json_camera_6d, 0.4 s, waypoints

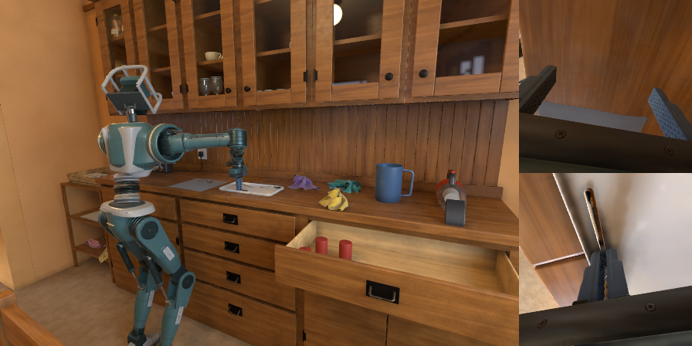R -114 87 1583, 3 98 20, 53 -19 83, 5. L -624 -64 1910, 4 98 20, 54 -19 82, 110. Base. Camera 599, -3 -98 -20
{"right": {"position": [-0.114, 0.087, 1.583], "rotation": [-0.848, -0.083, 0.523, 0.529, -0.185, 0.828], "gripper": 0.005}, "left": {"position": [-0.624, -0.064, 1.910], "rotation": [-0.843, -0.073, 0.533, 0.536, -0.188, 0.823], "gripper": 0.110}, "base": [0.000, 0.000, 0.000]}

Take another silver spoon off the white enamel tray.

{"right": {"position": [-0.114, 0.077, 1.581], "rotation": [-0.848, -0.083, 0.524, 0.529, -0.185, 0.828], "gripper": 0.002}, "left": {"position": [-0.624, -0.064, 1.910], "rotation": [-0.843, -0.074, 0.533, 0.536, -0.188, 0.823], "gripper": 0.110}, "base": [0.000, 0.000, 0.000]}
